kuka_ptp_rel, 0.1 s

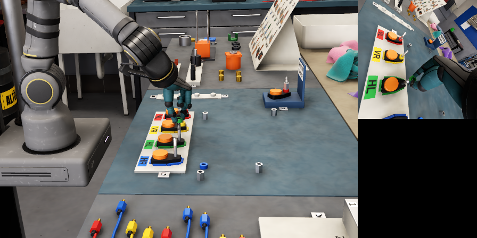R joints -11 5 -43 117 46 63 -105, 407 -82 77, 0 0 -100, 65 76 0, 5, tips 13 26 104, 13 50 106, 5 38 53. Torso joints 471. Base. Camera 504 -1091 469, -9 93 -37, 100 8 -4

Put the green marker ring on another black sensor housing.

GRIP(0.0)
